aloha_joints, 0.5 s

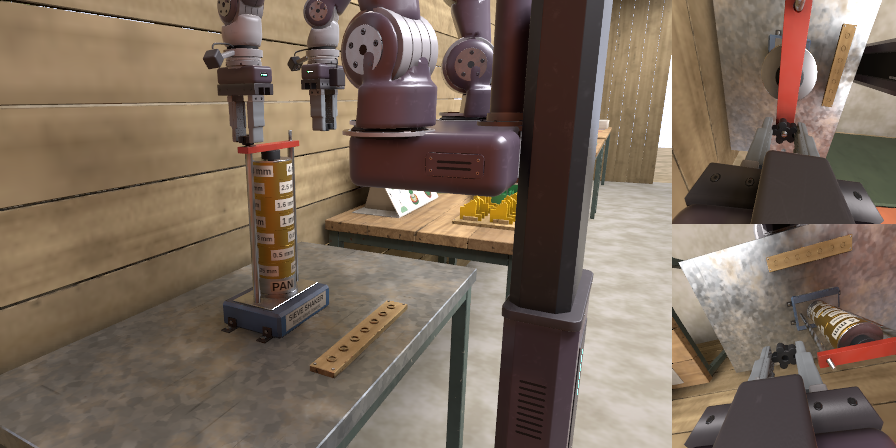R joints -21 5 14 122 0 40 -157, 338 -83 1160, -1 0 -100, 3 100 0, 33. L joints -12 7 20 112 0 40 -82, 382 118 1149, 0 0 -100, -100 7 0, 33. Torso joints 850. Base. Camera -234 829 1210, 50 -83 -24, -86 -51 -2
[-0.216, 0.128, 0.351, 1.953, 0.002, 0.704, -1.428, 0.35, -0.365, 0.090, 0.238, 2.122, 0.001, 0.699, -2.747, 0.35, 0.850, 0.000, 0.000, 0.000]

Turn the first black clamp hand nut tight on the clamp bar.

[-0.217, 0.135, 0.339, 1.963, -0.006, 0.709, -2.542, 0.23, -0.367, 0.082, 0.254, 2.114, 0.001, 0.697, -2.745, 0.24, 0.850, 0.000, 0.000, 0.000]
